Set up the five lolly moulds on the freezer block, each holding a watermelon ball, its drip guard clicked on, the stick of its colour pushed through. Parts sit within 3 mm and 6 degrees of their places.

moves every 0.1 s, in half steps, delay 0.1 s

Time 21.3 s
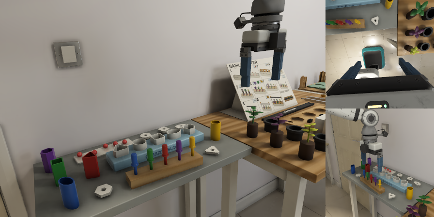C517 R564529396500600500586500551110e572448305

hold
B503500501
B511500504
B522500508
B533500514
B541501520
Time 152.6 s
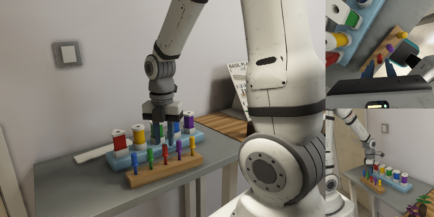C517 R498575404500600501595501469031e538450351

R500530500
R502522500
R500512500500498500479
R500506500
hold
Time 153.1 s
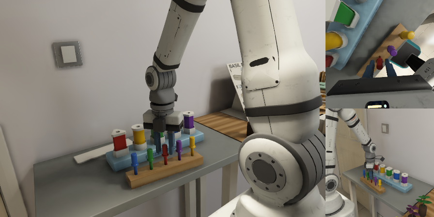C517 R498582404500600501595501469028e534452356

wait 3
R500500500500500500493
hold
hold
R500480500
R500454500
R496422500
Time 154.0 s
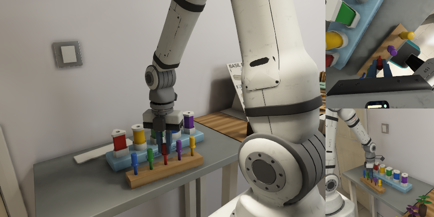C517 R497580404500600500595500470016e535452355

R492404503
R475398511
R460406519
R435428530
R418448538
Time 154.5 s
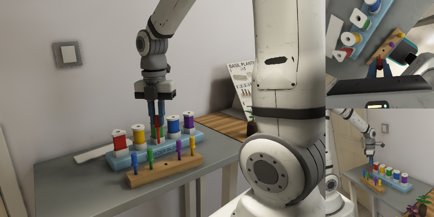C517 R492556406500600501595501470016e542449345

R405472544
R403488544
R406500542
R416502538
R433500532
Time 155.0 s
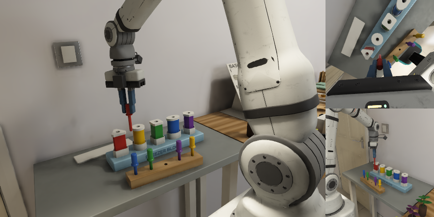C517 R468551416500600500595500470016e530453356

R449500524
R467500514
R481500508
R492498503
hold
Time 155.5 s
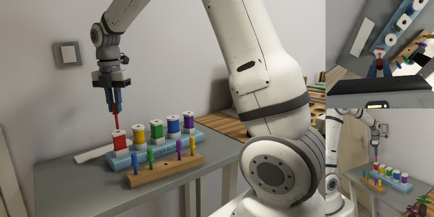C517 R458551421500600500595500470016e522456362

R500500500
R500500500
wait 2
R500506498500502500500
R500514498502502500500
R500524498
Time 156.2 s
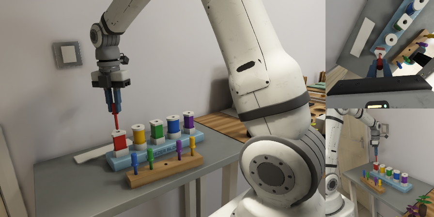C517 R458552421500600501595501469016e521457362

R500532500
R500536500
R500538500
R500536500
R500536500
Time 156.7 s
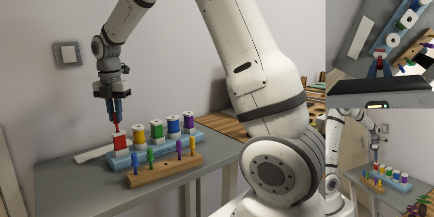C517 R458561421500600501595501469016e519458364

R502532500
R502528500
R500520500
R500512500
hold
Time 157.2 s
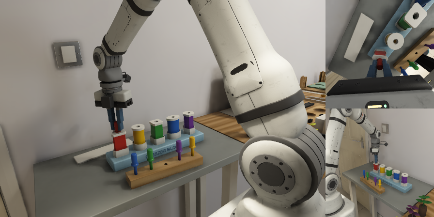C517 R458568421500600501595501469016e517460367

hold
R500502500500500498511
R500500500
R500500500500500500500
hold
hold
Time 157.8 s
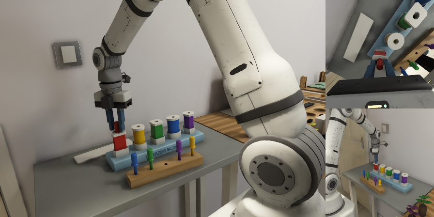C517 R458568421500600501595500469027e516460367

hold
R500478500
R500456500
R502442498
R501446496500500500504
